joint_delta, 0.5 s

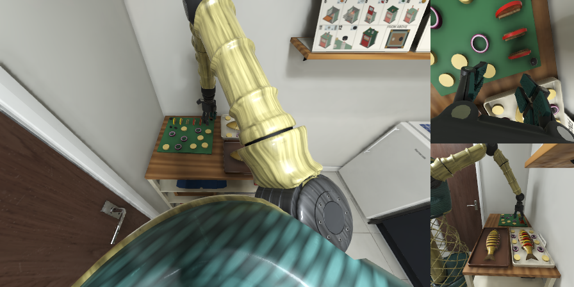R joints 122 14 -20 92 20 -30 -52, 734 -528 100, 1 0 -100, 20 -98 0, 68. Torso joints 826. Base. Head -40 50. Camera 108 -52 790, 49 -41 -77, -65 -76 0

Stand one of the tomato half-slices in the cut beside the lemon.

R444534574371371448303500 B500500500
